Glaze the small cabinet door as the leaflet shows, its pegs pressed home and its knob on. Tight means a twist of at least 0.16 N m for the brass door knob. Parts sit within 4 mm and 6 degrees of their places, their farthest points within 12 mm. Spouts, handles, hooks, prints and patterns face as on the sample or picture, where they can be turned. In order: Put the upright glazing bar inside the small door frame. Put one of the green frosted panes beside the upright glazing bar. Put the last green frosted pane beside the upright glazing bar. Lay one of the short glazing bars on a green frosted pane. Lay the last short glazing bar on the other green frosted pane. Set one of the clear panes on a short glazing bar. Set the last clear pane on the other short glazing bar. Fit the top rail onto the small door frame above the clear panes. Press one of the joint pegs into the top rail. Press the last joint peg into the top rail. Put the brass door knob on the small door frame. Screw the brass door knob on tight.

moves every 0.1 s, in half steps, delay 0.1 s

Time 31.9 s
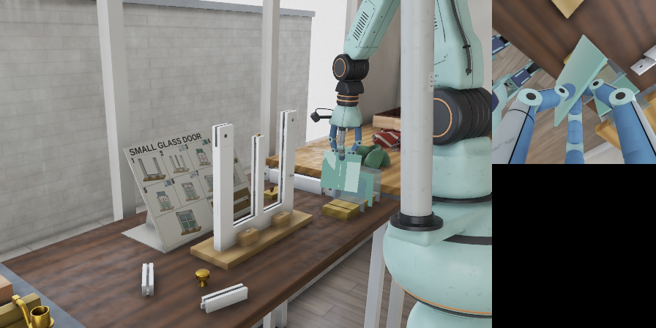C516 R573583555499600504537497593006t500494645i511508647m489508647e596453506

R460442452500464500500
R456440452500464500500
R452442454500466500500
R448440456500466502500
R442436455500464502500
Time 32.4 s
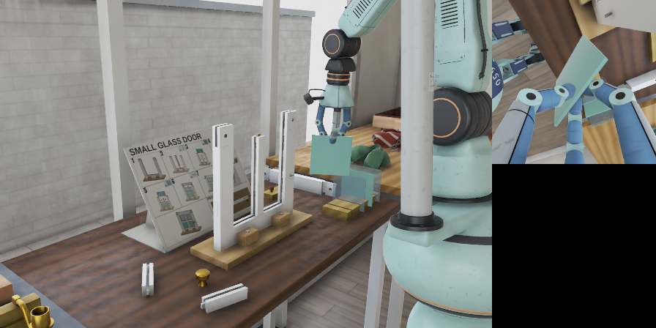C516 R562567542498600505504495600006t500494645i511508647m489508647e604448490

R440436455500464500500
R438436455500466500500
R436436457500466500500
R434436459500464500500
R432438461500464502500
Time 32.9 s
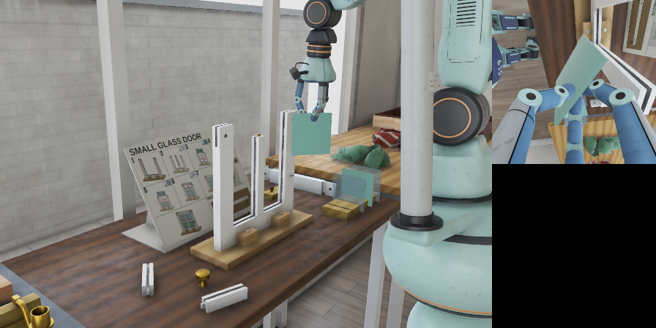C516 R545550530497600506471494595006t500494645i511508647m489508647e611447484

R428438463500464502500
R426442467500466500500
R418444471500464500500
R414448477502464502500
R412462483504466502500
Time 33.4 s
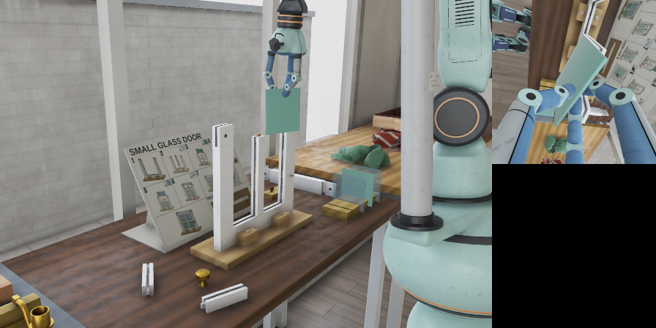C516 R524533521495600506440493580006t500494645i511508647m489508647e607447487

R414474485504468502500
R432496487504476502500
R454514488502484502500
R472526488
R486528488500498502500
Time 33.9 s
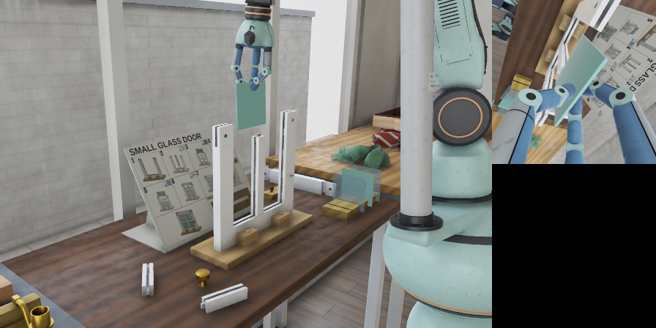C516 R506532517493599507424490564006t500494645i511508647m489508647e592450491

R494518492
hold
hold
hold
R500498500502500504500
R498500500504500506500
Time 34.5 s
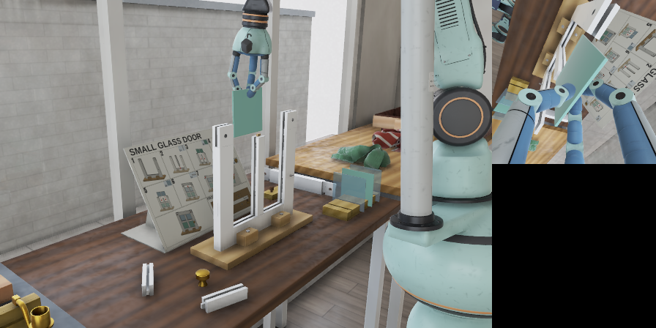C516 R505535516492599507424489564006t500494645i511508647m489508647e591450491

R496502496
R492504490
R488504488
R490504488
R494506492
